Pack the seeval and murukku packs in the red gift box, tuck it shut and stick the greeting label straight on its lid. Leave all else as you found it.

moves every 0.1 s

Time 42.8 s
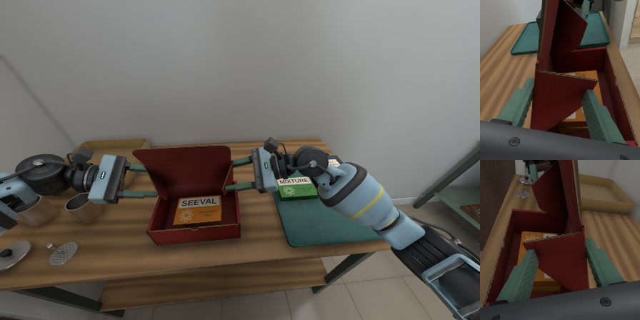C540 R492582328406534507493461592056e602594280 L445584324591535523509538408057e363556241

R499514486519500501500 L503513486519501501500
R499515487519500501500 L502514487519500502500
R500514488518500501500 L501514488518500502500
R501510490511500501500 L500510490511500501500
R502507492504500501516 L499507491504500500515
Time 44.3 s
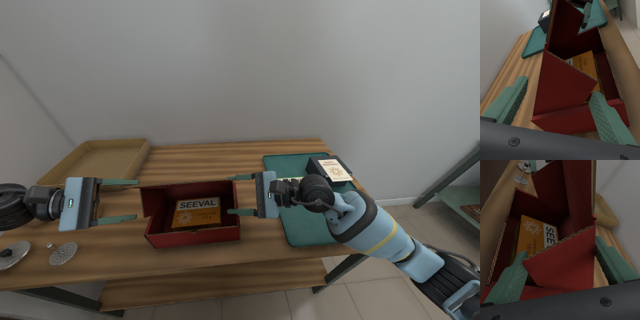C540 R493590319405527518495432574076e608600271 L434586313589533532506561421074e359554225

R500501500500500499497 L502472511487494509500
L506473512487494510500
L507473513487493511500
L508474512487493511496
L511476509487494511500
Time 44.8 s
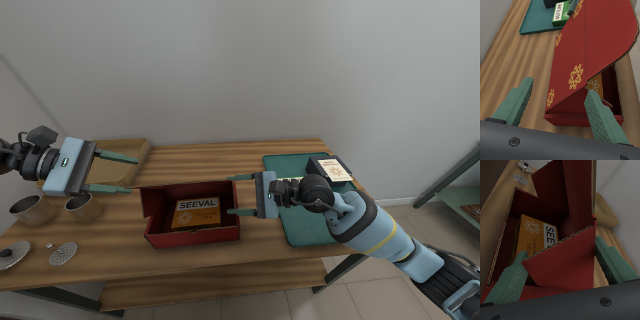C540 R493590319406527518495432574075e607600271 L436571319576557531507541409064e361547234

L514479506487495511500e510479528
Re502497502 L518483502487495511500
L522485498487496512500
L526489493487497512500
L529491490487497512500
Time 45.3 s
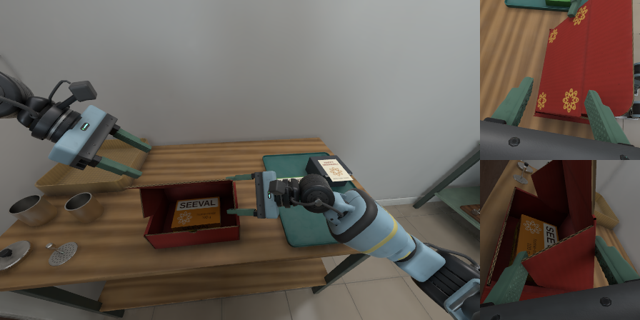C540 R493590319406527518495432573075e608599271 L447562320560578519508518402064e368536250

L530492490488498512500
L529492491488498512500
L523493492490498510500
L516495493493499507500
L508498496
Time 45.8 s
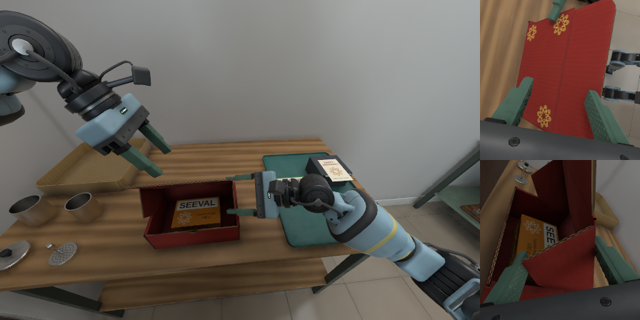C540 R493590319406527518495432573075e608599271 L460558315544590505509501400064e380525264

L503499499499500501500
hold
hold
L499509500500499500500
L497518499500497500500
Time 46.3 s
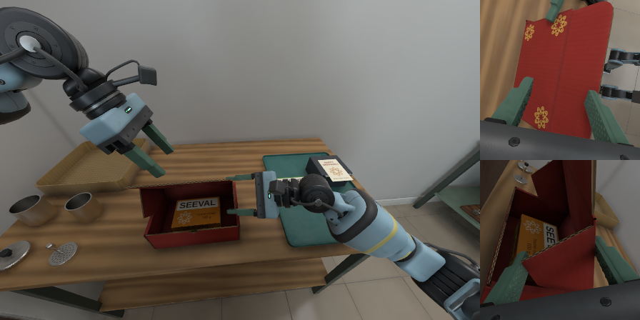C540 R493590319406527518495432573075e608599271 L462558315542591504510500400064e381525265

L498523494
L500525489
L501528489e493509495
L500530492501500500497e493510495
L500530498502500500500e496510498
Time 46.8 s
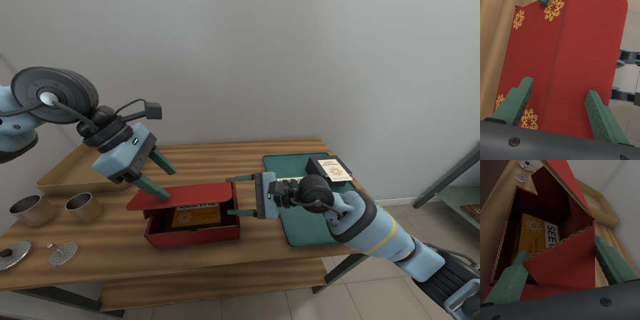C540 R493591319406528518494432573075e608599271 L461572310542591504512499401061e377531262

L499528504505500501500
L499524509507500501500
L498520512507500501500
L498518514502500500500
L498517515496500500500
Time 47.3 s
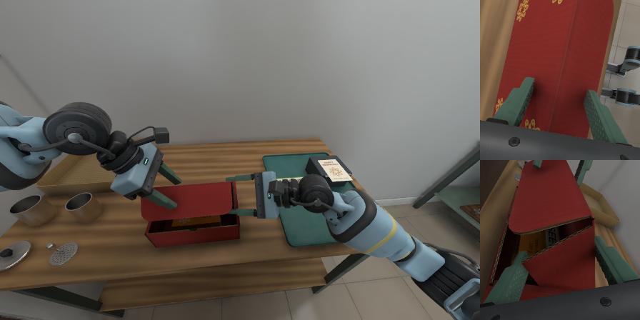C540 R493591319406528518494432574075e608599271 L461583314542590510512506401061e376536263

L498514514494500500500
L499510513496500500500
L499507510
R500500500500499500512 L499504508
hold
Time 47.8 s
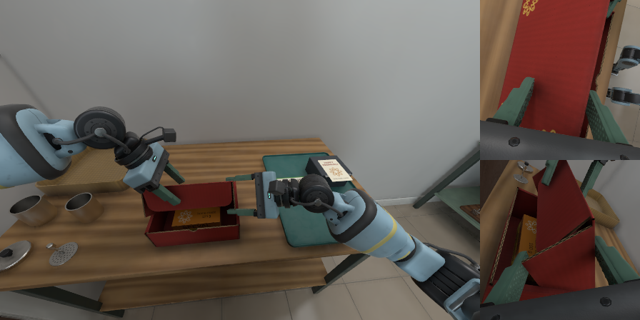C540 R493591319406528518494433574077e608599271 L460588319542591504512499401061e380538266

R500500500
R500500501500500500500
R502501501
R514501502
R529500503
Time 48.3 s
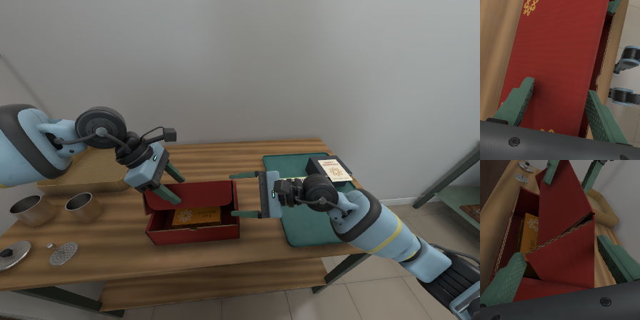C540 R496591320405527518494433574087e610598270 L460588320542591504512499401062e380538267

R541497504 L500505497
R545495505 L501510492502500500500
R529497503 L501514488508500501500
R510499502 L501514487514500502500
L501514487517500502496e488499485
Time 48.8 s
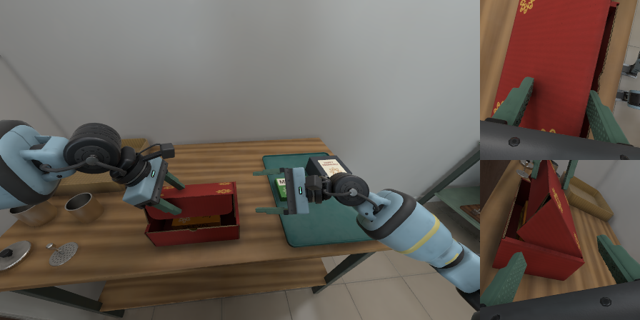C540 R512589321405528518494433574087e621594263 L461592315540590520513516402062e376539262

L502514487516501502509e488501486
L502514488511501501500
L502513491506500500500
L501509494502500500500
L501505497
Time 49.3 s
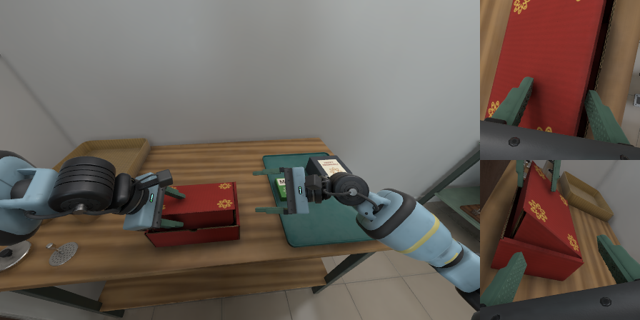C540 R512589321405528518494433574087e621594263 L461598311539586534511532406063e372541258

hold
hold
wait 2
R508500501496503504497 L501503494492500500513
R516500502492505509494 L501505489486500499520
R520500502490506512500 L502506489486500499500
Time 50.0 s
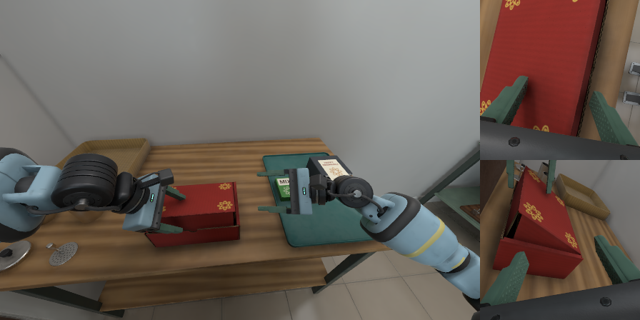C540 R514589322405524519499435576081e623594260 L462598309539588528512525404075e373541258

R521499503489507513497 L501509491487500499503
R521499504489508513500 L501511492489500499500
R520499503489508513497 L501512494490500499500
R519499503489507513500 L501511496491501499500
R518499503489507513497 L500510498492500499500
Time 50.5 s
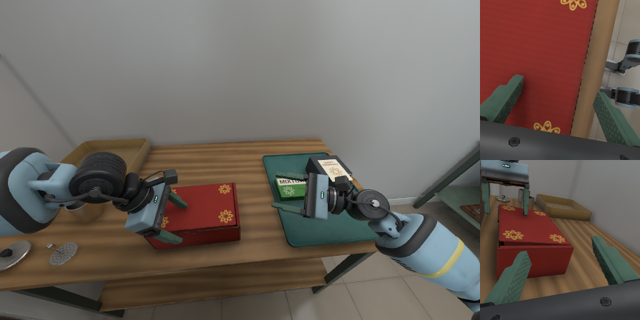C540 R526588323405504530525458587075e626599247 L462603305541591509512504401086e374543261

R518499504489508513500 L500507499
R518499503489508513500 L500501499498500500500
R517499503489508514500 L500488499e502491501
R516499503489507513495 L499472501499500500489
R517499504489507513500 L495460507500496501500
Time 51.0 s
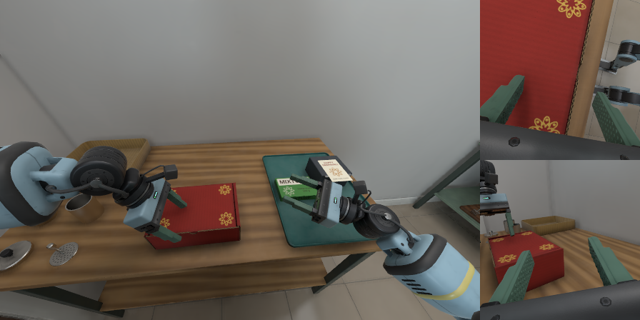C540 R536588325411489544545485588067e625604235 L462599305542591505512500401076e375541261

R517500503489508513500 L491457512500492501477
R517500503489508513500 L486462518499488501500
R516500503489507513496 L481469523499485501470
R516500504489507514500 L480472526500483502500e499484495
R517500504489508513497 L480473525500483502471
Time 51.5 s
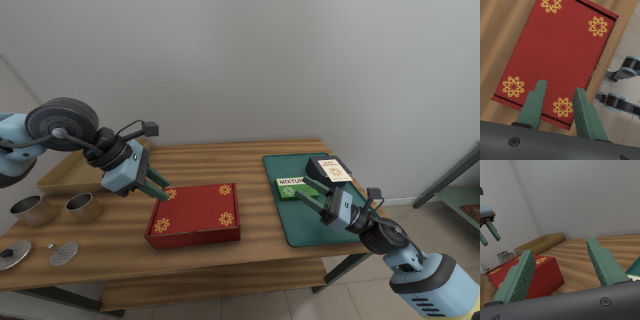C540 R545588327422479559557516581063e622608225 L454580315538592514535499406031e374533259

R517500503489508513500 L480473524499484502500
R516500503489507513500 L480474524499484502482
R516501503489507513500 L484480519500487502500
R517502503489508513496 L489486514500491501500
R517501503489508513500 L495493507500495500500
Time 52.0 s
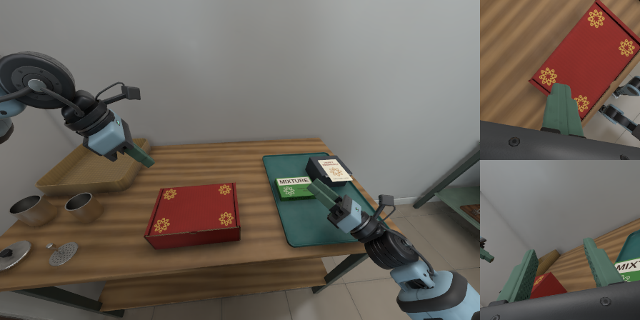C540 R555588329437476574560546565056e620610217 L445567326531593521557499418000e376527259

R517501503489507513497
R517502503489507513500 L500500500
R517502503489508513500
R518502503489508513500
R518502502489507514495
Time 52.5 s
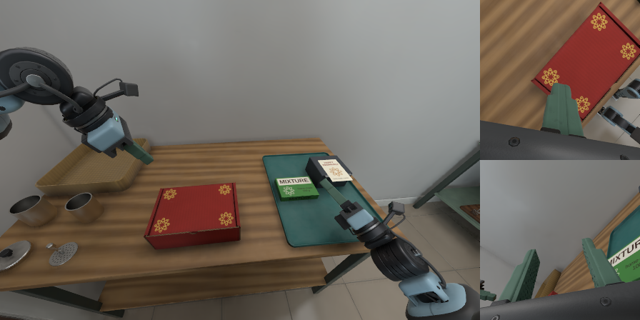C540 R564589330454480587553572545053e620610212 L444567327531593522559499419000e376527259

R518502502489507513500
R519502503489508513500
R519503503488508513500
R519504502488507513495
R520503502489507513500
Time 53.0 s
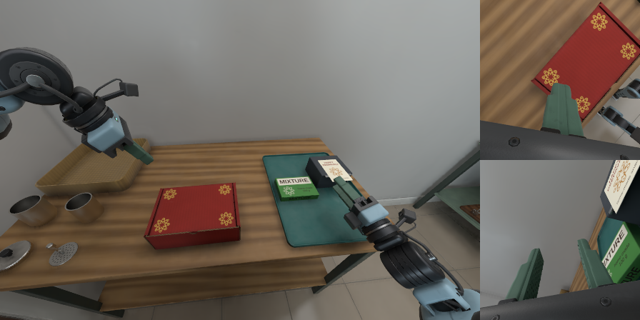C540 R573590331469489595538590523043e622607210 L444567326531593522559499419000e376527259

R521503502489508513496
R521503502489508513500
R522504502489508513497
R523504502489508513500
R522504502489507512500
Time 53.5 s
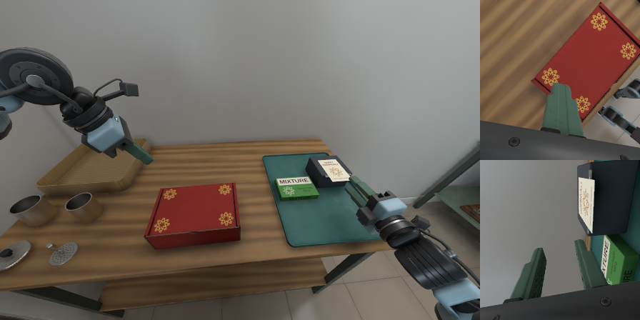C540 R586593333486505599513599497036e626603209 L444567326531593522559499419000e376527259

R519503501491506510500e508492501
R515502501493504508500e504496500
R508501501e502498500
R503500500499501501497e501499500
R500501500500501500497
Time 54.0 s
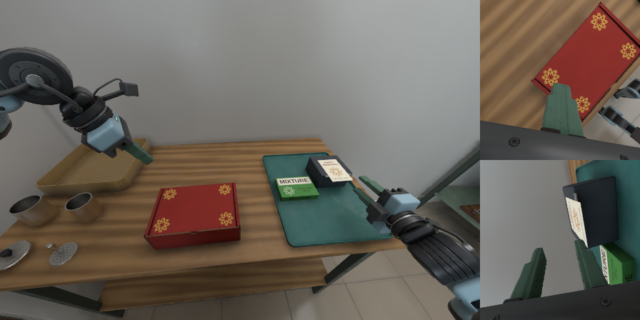C540 R593593333491514599501599486033e629600209 L444567326531593522559499419000e376527259

hold
hold
hold
R500513506
R500526513
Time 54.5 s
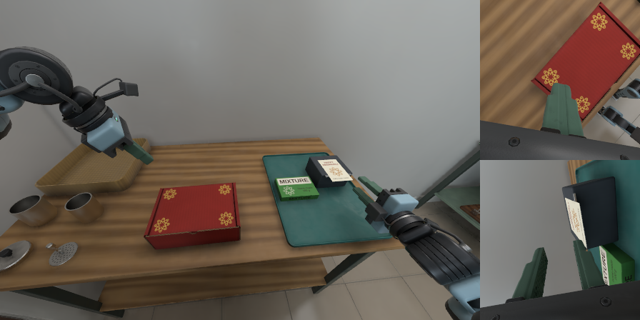C540 R593596334491514599501599486033e628602210 L444567326531593522559499419000e376527259

R499526518
R499519520
R499511521
R498505521
R498501520
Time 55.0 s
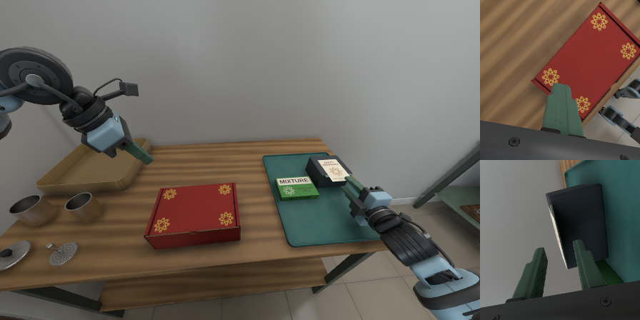C540 R592604344491514599501599486033e623607219 L444567326531593522559499419000e376527259

R499500518
R499500510
hold
R500500500
R501499500500500500467
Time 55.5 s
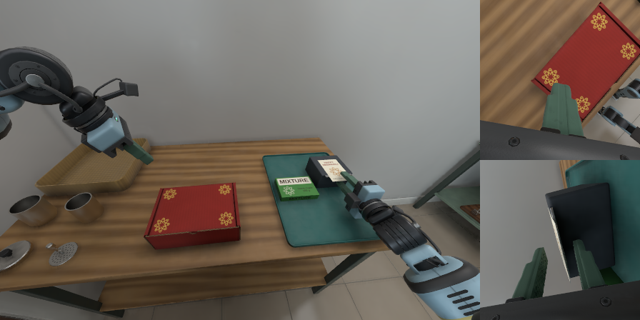C540 R592605350491514599501599486033e623608224 L444567326531593522559499419000e376527259

hold
R500500500
hold
hold
hold
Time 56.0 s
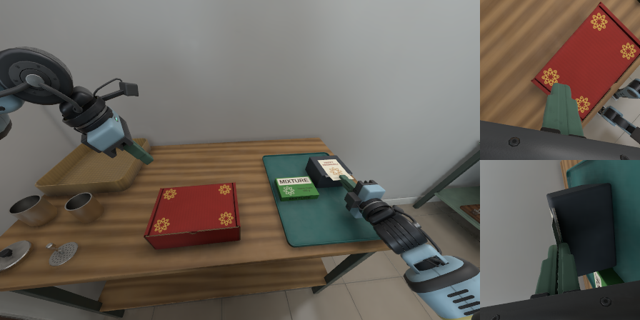C540 R592604350491514599501599487000e623607224 L444567326531593522559499419000e376527259

R500492498
R500482497
R500473495
R500470494
R500465495
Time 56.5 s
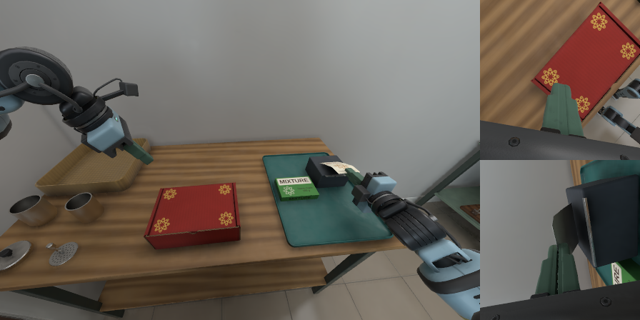C540 R592592348491514599501599486000e628602225 L444567326531593522559499419000e376527259

R501462495
R501467495
R500477497
R500488499
R500496500
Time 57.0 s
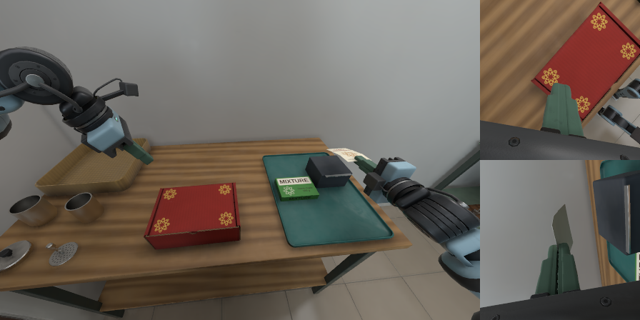C540 R592580346491514599501599486000e635594228 L444567326531593522559499419000e376527259

hold
hold
B499502498
B494507492
B487515483
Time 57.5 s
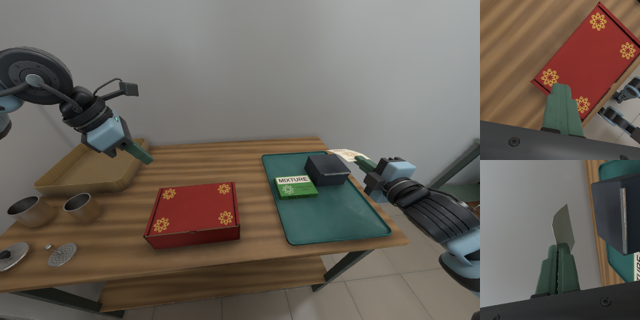C541 R592580346491514599501599486000e635594229 L444567326531593521559499419000e376527258

B480523475
B476529470
B475532467
B475531466
B477528469
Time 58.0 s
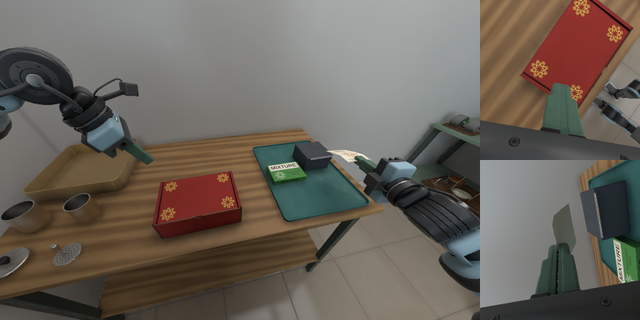C540 R592580346491514599501599486000e636594231 L444567326531593522559499419000e377527259

B482523475
B487516483
B494507492
hold
hold
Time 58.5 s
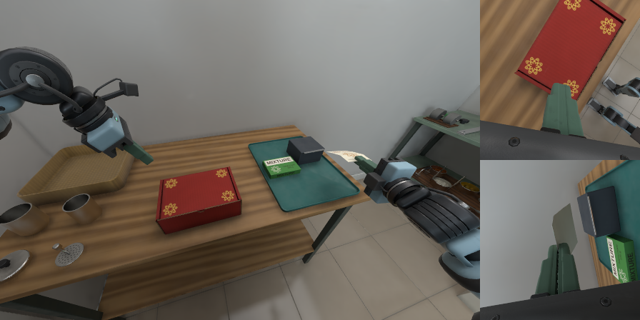C540 R592580346491514599501599486000e634594228 L444567326531593522559499419000e376527259

hold
hold
hold
hold
hold
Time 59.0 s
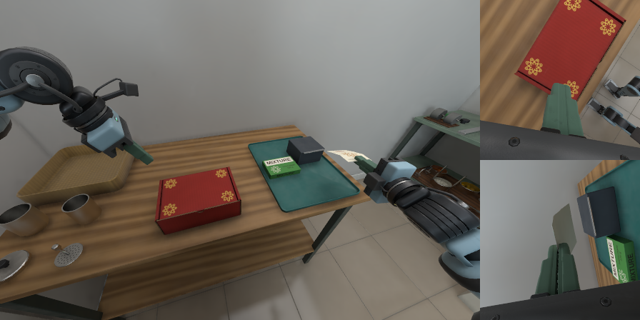C540 R592580346491514599501599486000e635594228 L444567326531593522559499419000e376527259

R482501497500499500500 L501502502500499500500
R463502494500498500500 L502505504
R451502494500498500500 L502507506500498500500
R447504495499498500500 L503508507500498500500
R445505497499497500500 L503508508500498500500
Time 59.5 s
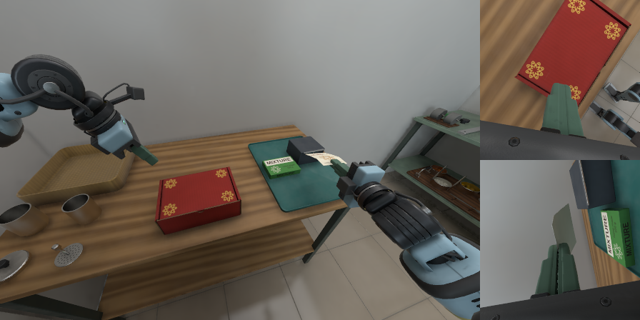C540 R570581343488515598502599485000e626603235 L446570329530593522561499421000e377528261

R444506499500497500500 L503509509500497500500
R445505498500497500500 L504510509500497500500
R445504495500497500500 L504510509500497500500
R446503491500497500500 L504510510501497500500
R446502488499497500500 L504510510501497500500
